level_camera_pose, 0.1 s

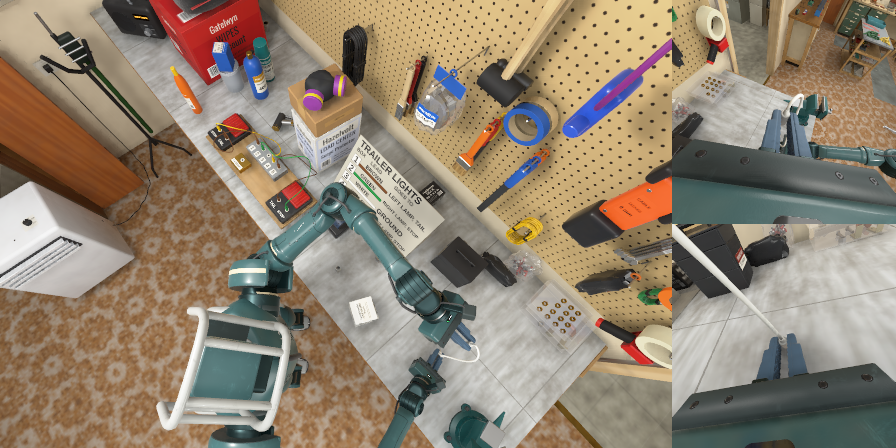R 366 1245 -65, 61 44 66, 72 4 -69, 11. L 301 794 -14, 67 54 -52, -62 0 -79, 10. Base. Camera 1274, 0 95 32, 100 0 0
R592811234561544566572504431011 L575698246567554448438500421010 B500500500

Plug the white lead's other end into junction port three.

R591806233561545566571505430000 L575701248566550444436498423000
